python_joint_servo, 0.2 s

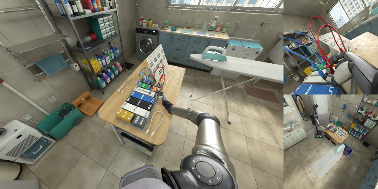R joints 54 55 80 62 -92 43 85, 620 -304 862, 68 73 -6, 73 -68 7, 2, tips 15 28 90, 15 48 91, 5 38 52, -9 36 47. Torso joints 794. Base. Head -18 48. Camera 125 -26 1465, 64 -21 -74, -31 -95 0
arm.servo_j([0.951, 0.961, 1.403, 1.088, -1.598, 0.758, 1.483])
arm.gripper.move(0.002)
arm.move_thumb(0.015, 0.028, 0.090)
arm.move_index(0.015, 0.048, 0.091)
arm.move_middle(0.005, 0.038, 0.052)
arm.move_ring(-0.009, 0.036, 0.047)
torso.move(0.794)
base.move(0.000, 0.000, 0.000)
head.move(-0.314, 0.836)

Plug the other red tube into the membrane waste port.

arm.servo_j([0.965, 0.983, 1.400, 1.121, -1.587, 0.712, 1.438])
arm.gripper.move(0.000)
arm.move_thumb(0.015, 0.041, 0.084)
arm.move_index(0.018, 0.033, 0.081)
arm.move_ring(-0.009, 0.036, 0.048)
head.move(-0.316, 0.836)
